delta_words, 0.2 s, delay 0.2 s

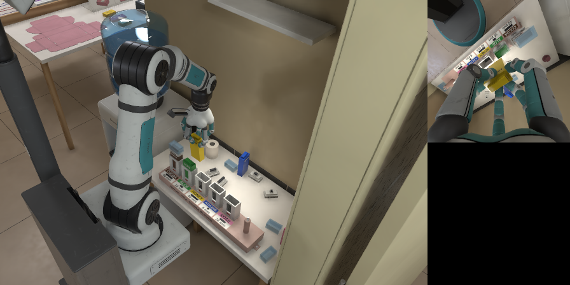R -38 899 998, -9 100 2, 71 5 70, 22, tips 0 -19 146, 31 -10 146, 10 15 146, -10 15 145, -30 -10 146. Base. Camera 1185, 2 68 74, 100 -3 0

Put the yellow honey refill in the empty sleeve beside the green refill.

R right 26 down 49 near 41 tipnear 1 ccw 1 close 14t500514493i482504493m496485493r503486493l519505492
